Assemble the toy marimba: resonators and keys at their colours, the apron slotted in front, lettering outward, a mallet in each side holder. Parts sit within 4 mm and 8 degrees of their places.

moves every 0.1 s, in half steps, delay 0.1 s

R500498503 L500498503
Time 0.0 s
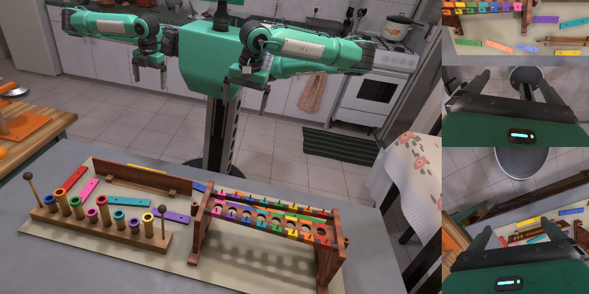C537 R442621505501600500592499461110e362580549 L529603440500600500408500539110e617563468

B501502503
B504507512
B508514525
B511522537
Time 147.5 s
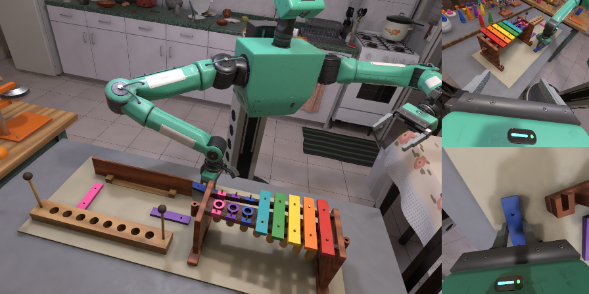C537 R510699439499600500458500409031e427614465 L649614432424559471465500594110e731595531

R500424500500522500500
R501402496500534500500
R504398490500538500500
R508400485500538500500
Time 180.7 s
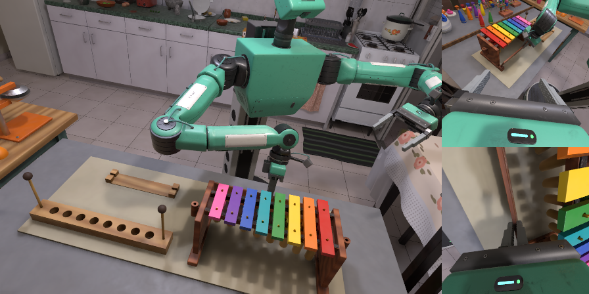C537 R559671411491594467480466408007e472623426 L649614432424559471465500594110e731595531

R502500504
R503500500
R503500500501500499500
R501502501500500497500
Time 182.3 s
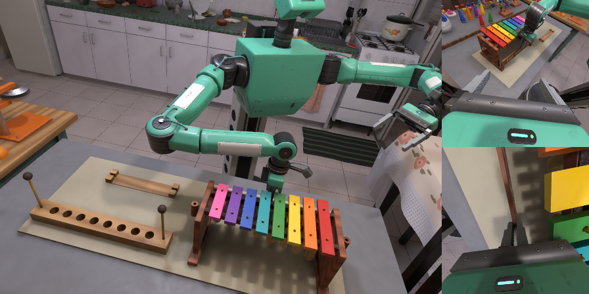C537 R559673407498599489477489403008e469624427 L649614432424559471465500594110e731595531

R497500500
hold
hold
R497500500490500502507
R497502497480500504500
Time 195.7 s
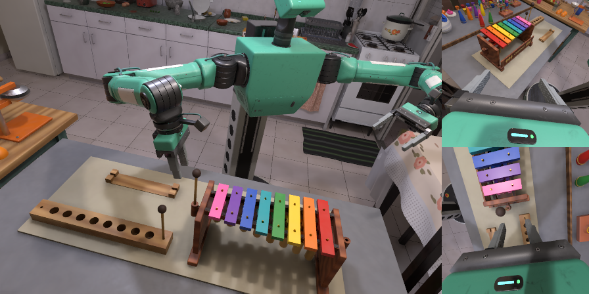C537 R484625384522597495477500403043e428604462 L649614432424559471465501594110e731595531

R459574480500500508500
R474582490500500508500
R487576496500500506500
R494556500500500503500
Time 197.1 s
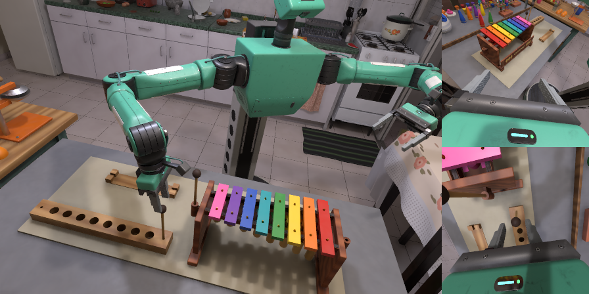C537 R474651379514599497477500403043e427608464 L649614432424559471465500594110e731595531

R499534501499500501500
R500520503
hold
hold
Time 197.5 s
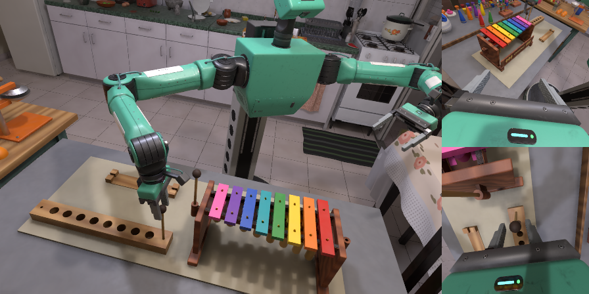C537 R474658379514599496477500403043e427609465 L649614432424559471465500594110e731595531

R501496501500500500475
hold
hold
R500498503
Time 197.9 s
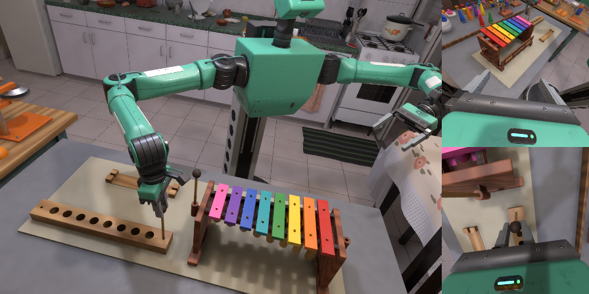C537 R474658379514599496477500403025e427609465 L649614432424559471465500594110e731595531

R500494503
R500478503
R500456503
R501426501
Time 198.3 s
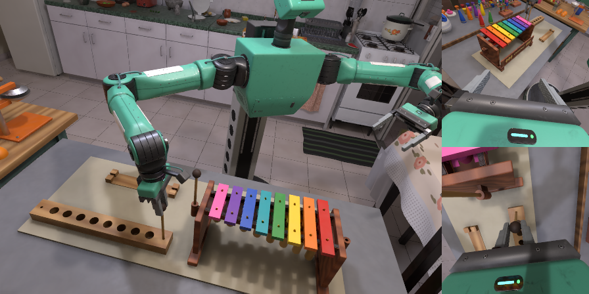C537 R474655379514599496477500403024e427608465 L649614432424559471465500594110e731595531

R504402501
R511394502
R520394502
R533398500
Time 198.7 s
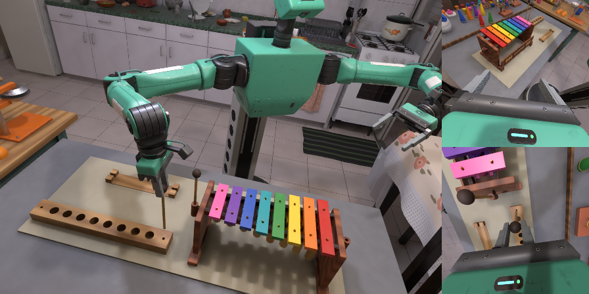C537 R475635379514599496477500403024e428606462 L649614432424559471465501594110e731595531

R545404497e534476453 Le500500497
R559414497
R572422497
R583434497e549464445
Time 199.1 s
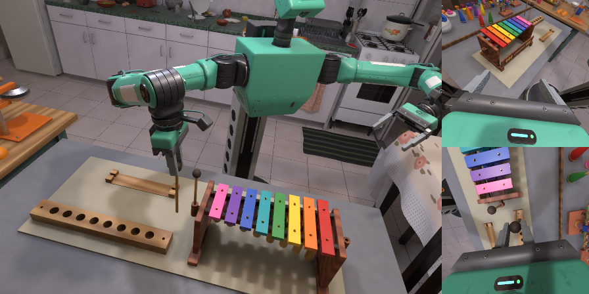C537 R486614377514599497477500403024e435602452 L649614432424559471465501594110e731595531

R590442495e547446456
R595452493e547438462
R597462493e552446460
R603470493500500500500e559452458
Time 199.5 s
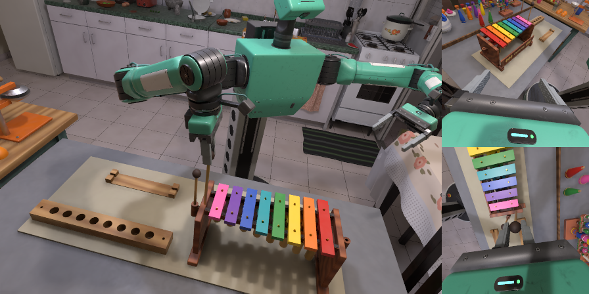C537 R507603375514599497477500403024e445591443 L649614432424559471465500594110e731596531

R603480493e564464458
R604484494
R604488494
R603494493
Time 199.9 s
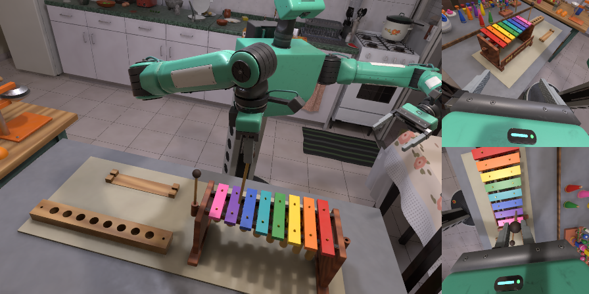C537 R527599374513599497477500403024e458583434 L649614432424559471465500594110e731596531

R604494491
R606494493
R604496494
R603498493
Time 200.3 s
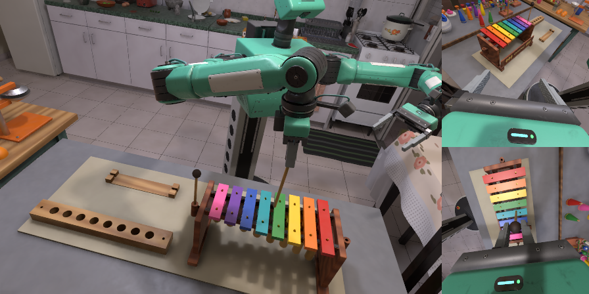C537 R554598371513599497477501403024e476579425 L649614432424559471465500594110e731596531

R603500493
R603504493
R603510493
R603516493
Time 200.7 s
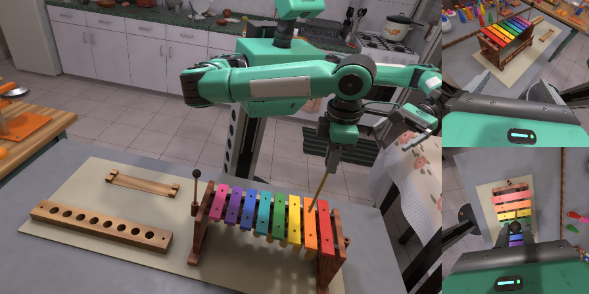C537 R577598369513599497477501403024e495577420 L649614432424559471465500594110e731596531

R600524493
R595536493
R586546494
R565560496
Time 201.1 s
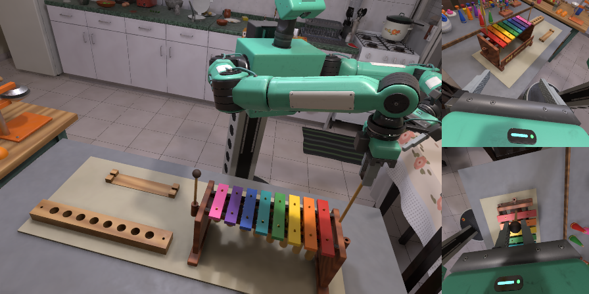C537 R600605367513599497477500403024e516578418 L649614432424559471465500594110e731596531

R542568498
R520554499
R504534501
R497516503
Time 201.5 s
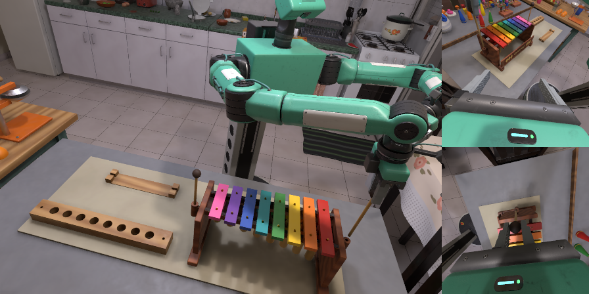C537 R608618366513599497477500403024e525584417 L649614432424559471465500594110e731596531

hold
hold
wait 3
R496496502
R495496503
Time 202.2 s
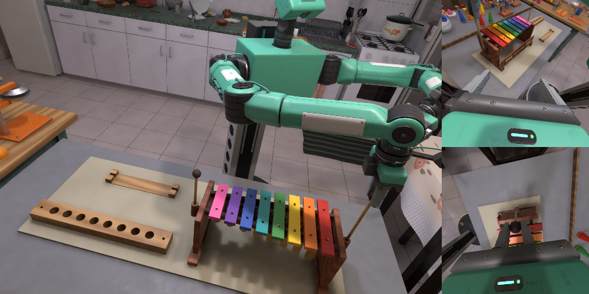C537 R608620366513599497477500403024e524585417 L649614432424558471465500594110e731596531

hold
R496498502
hold
hold
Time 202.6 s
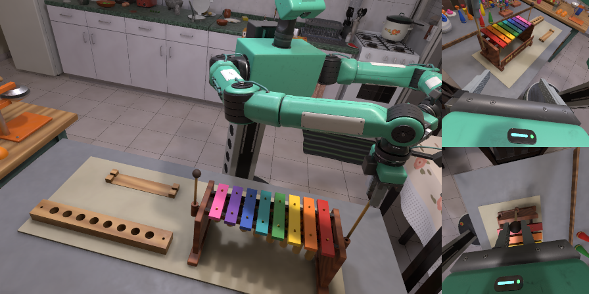C537 R608620366513599497477500403024e524585417 L649614432424558471465500594110e731596531

R497506500
R499512499
R499512499
R497510500
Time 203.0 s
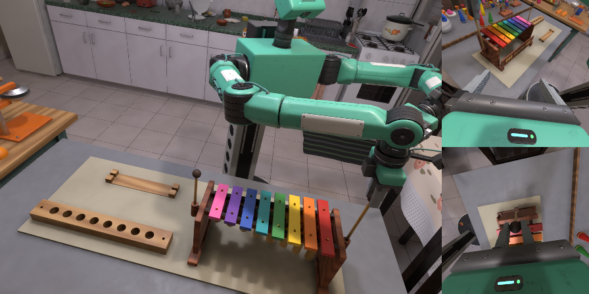C537 R608621365513599497477500403024e524586417 L649614432424558471465500594110e731596531

R497512503
R497516503
hold
R496502502
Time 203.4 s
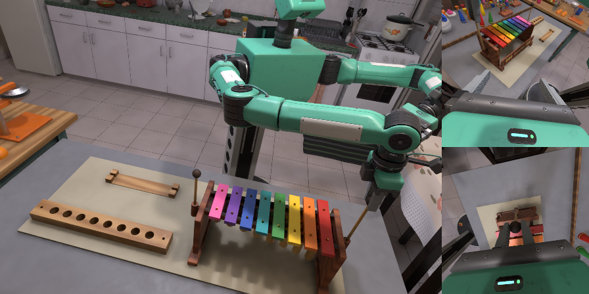C537 R608624365513599497477500403024e524588417 L649614432424558471465500594110e731596531

hold
hold
R497520503
R499542504
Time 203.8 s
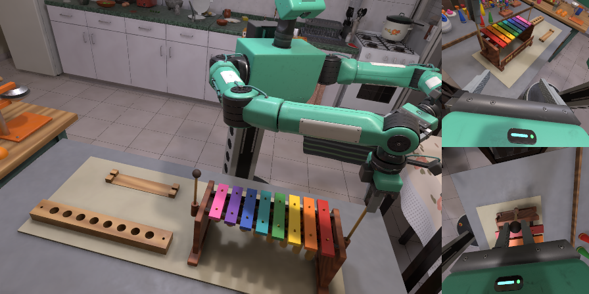C537 R608625365513599497477500403024e524588416 L649614432424558471465501594110e731596531

R499540501
R497524500499500499511
R497510503
hold
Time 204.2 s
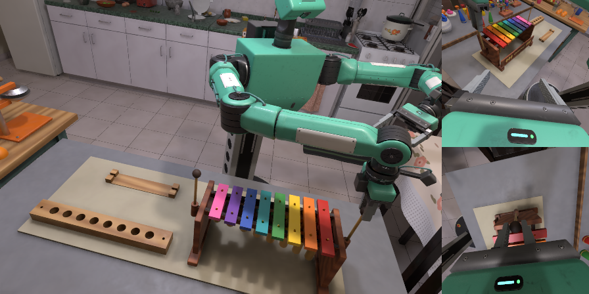C537 R608633365513599496477500403036e522592416 L649614432424558471465500594110e731596531

R497498503
R499496501
R499478501
R496458504e511476502
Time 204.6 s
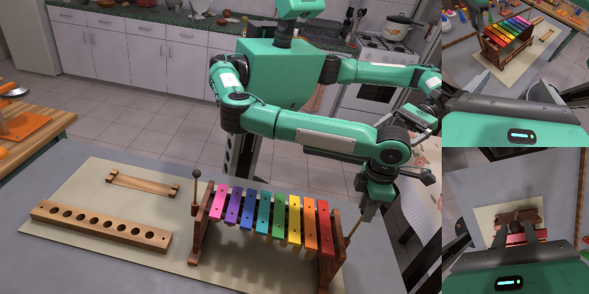C537 R608633365514599496477500403035e522592416 L649614432424558471465500594110e731596531

R490450515e500468503
R479448527e486472501
R466440547
R454436564500502500524
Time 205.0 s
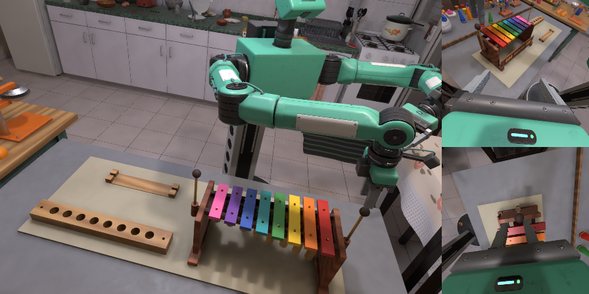C537 R606622370514599496477499403035e520586416 L649614432424558471465500594110e731595531

R450438571
R456444568
R467460551
R478478531
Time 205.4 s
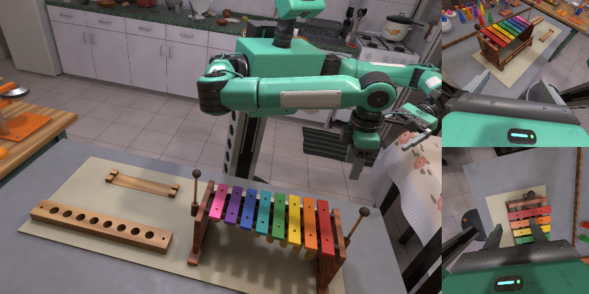C537 R597609384514599496477499403059e507580418 L649614432424558471465501594110e731595531

R490490515
hold
hold
hold
hold
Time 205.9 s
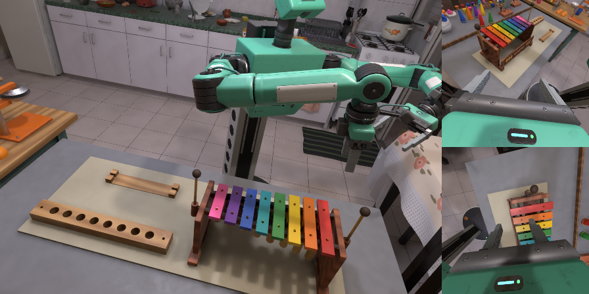C537 R595607386513599496477500403059e503579418 L649614432424558471465500594110e731595531

hold
R496500502
hold
hold
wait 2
